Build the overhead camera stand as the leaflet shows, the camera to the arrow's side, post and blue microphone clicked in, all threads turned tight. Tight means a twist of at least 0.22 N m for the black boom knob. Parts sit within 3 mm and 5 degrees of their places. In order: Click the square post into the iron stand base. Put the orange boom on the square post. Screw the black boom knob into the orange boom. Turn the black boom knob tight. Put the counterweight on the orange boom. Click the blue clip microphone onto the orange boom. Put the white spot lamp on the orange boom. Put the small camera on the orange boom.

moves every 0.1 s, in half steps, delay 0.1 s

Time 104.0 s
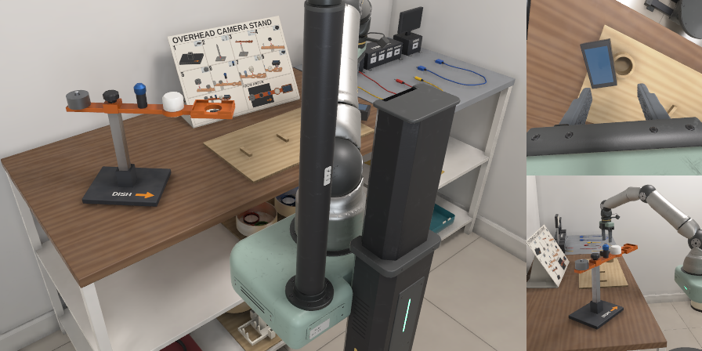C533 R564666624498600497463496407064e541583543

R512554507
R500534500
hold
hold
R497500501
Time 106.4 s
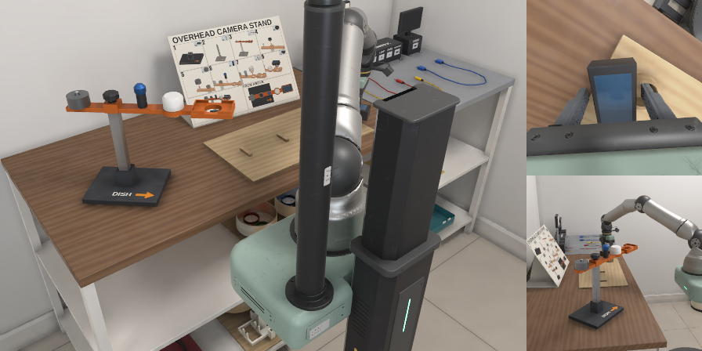C533 R569689627497600496468496405074e545596549

hold
hold
R500500500500500500460
R500500500500500500460
R500500500500500500460
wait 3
R500500500500500500460
R500500500500500500490
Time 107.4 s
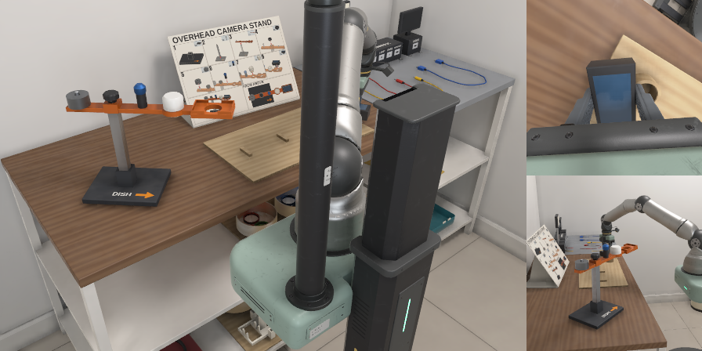C533 R569689627497600496468496405054e545596549

R500482500500500500490
R500448500500500500490
R493420495
R482406486
R461414470500498500500
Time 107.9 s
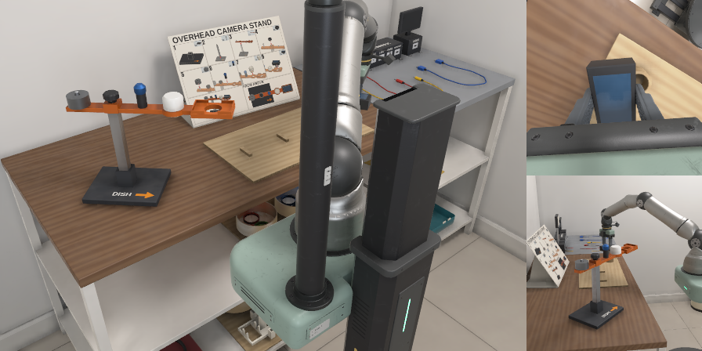C533 R568677626497600497468496405054e544591547

R435430449500496500500
R419442436500494500500
R412444431500494500500
R413442429500494500500
R412442426500494500500
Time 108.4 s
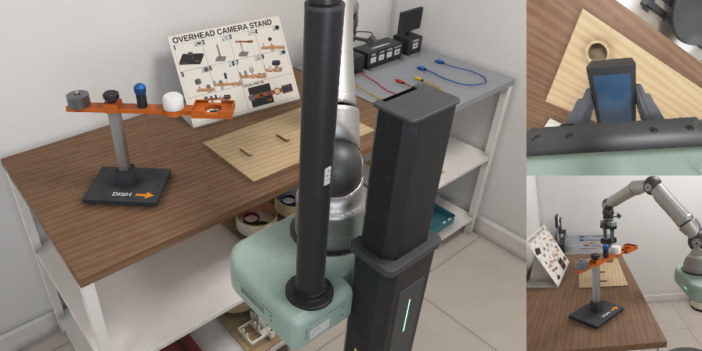C533 R549659611497600497472497404054e534569532

R414442427498494499500
R416440428498494499500
R419438427500494500500
R419438425502492501500
R419438425500492500500
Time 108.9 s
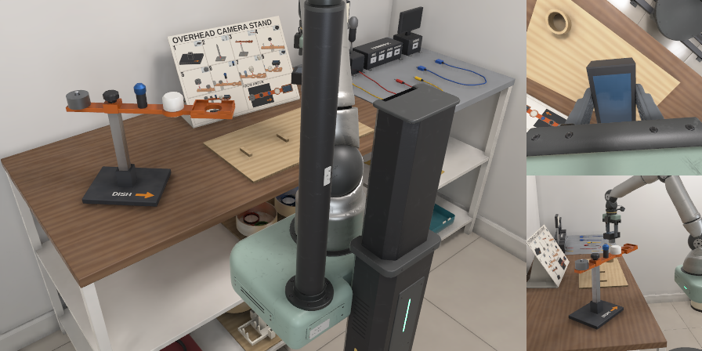C533 R526643590498600498478498402054e525552510

R419438425500494500500
R419438425500494500500
R418442422500494500500
R415448421500494500500
R415454419500492500500
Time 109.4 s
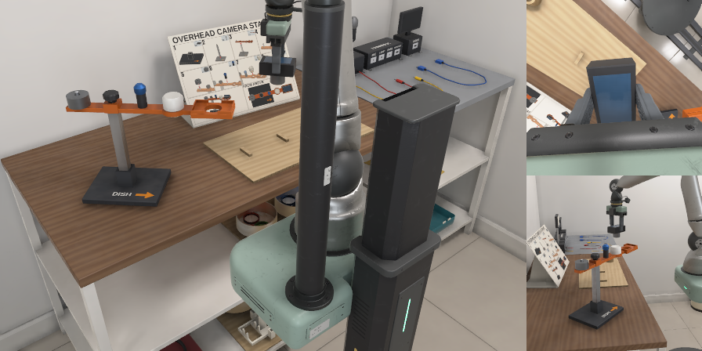C533 R501626567498600499485499401054e525542483

R414460418500494500500
R412468417500494500500
R410474417500494500500
R410478417500494500500
R416484422500494500500
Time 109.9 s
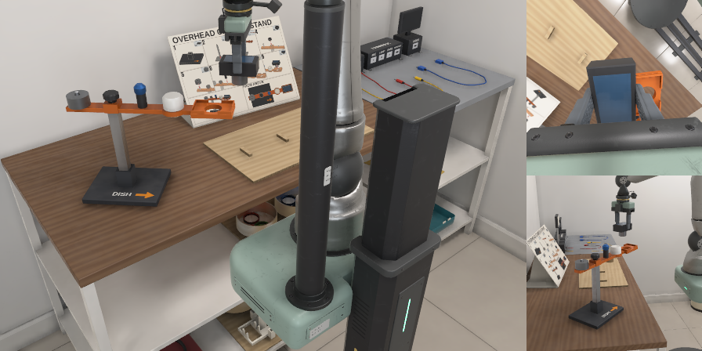C533 R477617544499600500491500400054e527540470

R431496434500494500500
R454514456500496500500
R478532480
R493532495
R498518499
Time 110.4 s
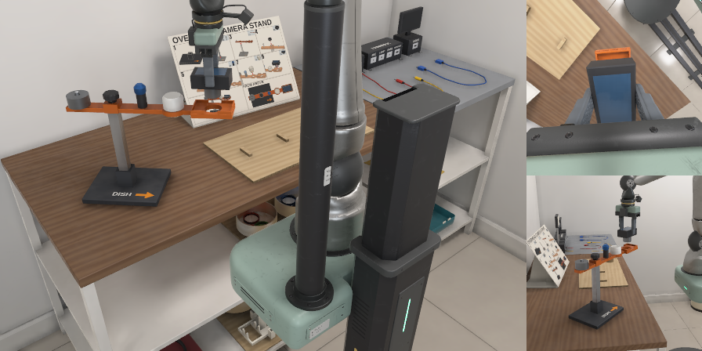C533 R467621534499600500494500400054e527540469

hold
R500498500
hold
R502508501
R502528501501500498500
R502536501
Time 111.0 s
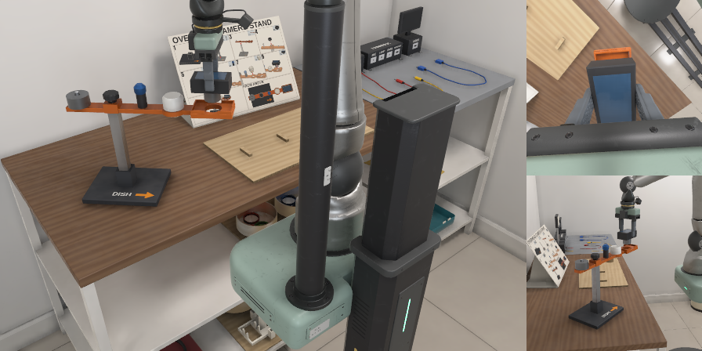C533 R467623534499600500494500400054e526540469

R500530500
R503522499
R501522498
R500524500
R502522501
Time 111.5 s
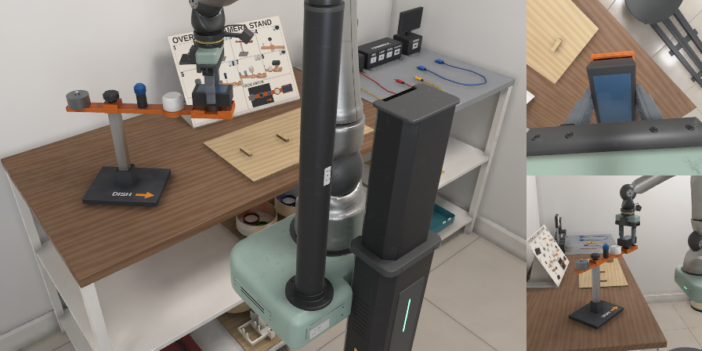C533 R467633534500600500494500400054e524540472

R502514501
R503506499
hold
hold
R503500499500500500514
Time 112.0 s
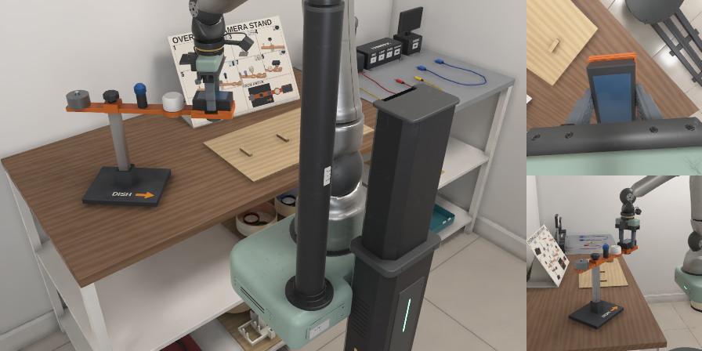C533 R467635534500600501494501400054e524541473

hold
hold
hold
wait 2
R499470502
R499440502
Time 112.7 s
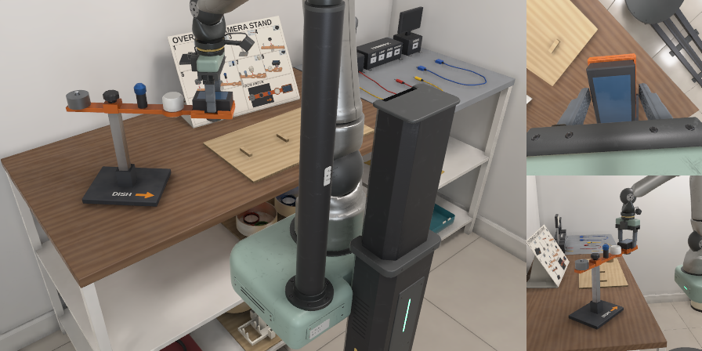C533 R467635534500600500494500400068e524541473

R501416498
R500408500
R500418500
R500440500
R500468500
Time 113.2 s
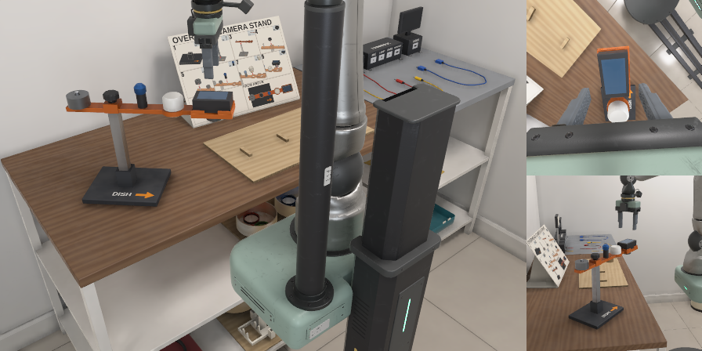C533 R467613534500600501494501400068e527540468

hold
hold
hold
hold
hold
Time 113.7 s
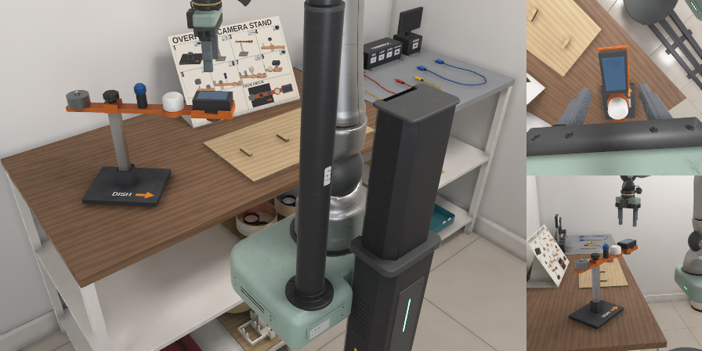C533 R467610534500600501494501400068e528540467

hold
hold
hold
hold
hold
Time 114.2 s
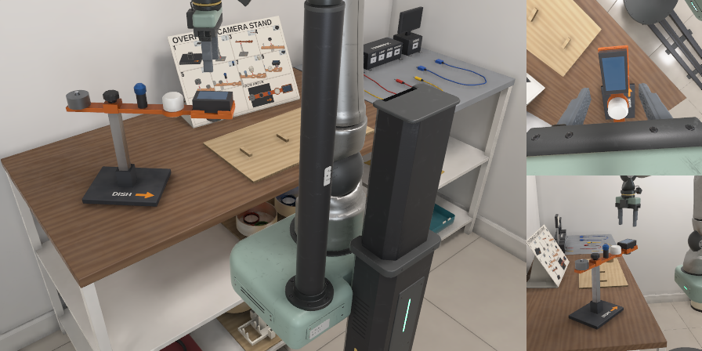C533 R467610534500600501494500400068e528540467

done
